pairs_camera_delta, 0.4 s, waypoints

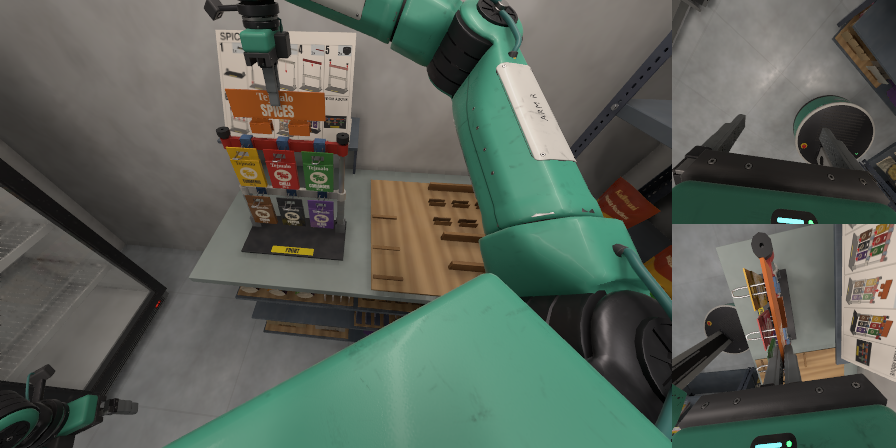R -134 -277 496, 0 66 75, 10 -75 66, 3. L -520 442 495, 0 66 75, 90 -32 29, 110. Base. Head -26 49. Camera 1488, 0 -66 -75

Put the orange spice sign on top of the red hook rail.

R: position x=-2 y=+3 z=-2 rotation rx=-0.5 ry=+0.3 rz=-0.2 grip=-3 | L: position x=+0 y=+0 z=+0 rotation rx=+0.0 ry=+0.0 rz=+0.0 | base forward=+0 left=+0 turn_left=+0.0 | head pan=+0.1 tilt=+0.1
